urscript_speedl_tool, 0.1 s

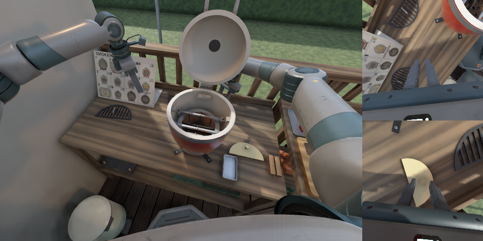R 247 656 646, -17 98 -13, -62 0 78, 40. L -193 435 525, 12 99 6, 44 0 -90, 17. Base. Head -9 52. Camera 717, 0 79 61, 100 0 0

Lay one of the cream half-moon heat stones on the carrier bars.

speedl(in_tool([0.000, 0.000, 0.000, 0.00, 0.00, 0.00]), a=5) # right
rq_move(176) # right
speedl(in_tool([-0.150, -0.198, 0.120, 0.14, 0.11, -0.97]), a=5) # left
rq_move(222) # left
set_base([0.000, 0.000, 0.00])
set_head([0.00, 0.00])
